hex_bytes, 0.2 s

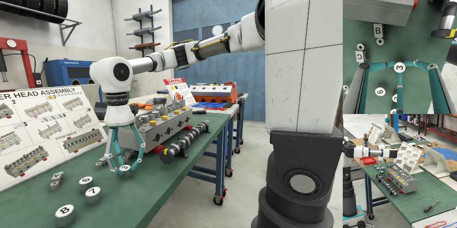R -155 279 465, 0 100 0, 61 0 -79, 29, tips 0 -21 198, 18 11 198, -18 11 199. Base. Camera 1083, -1 23 97, 100 4 0

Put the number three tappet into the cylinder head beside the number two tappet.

7F8808770800800800EA9800800800800800800800800800800800800
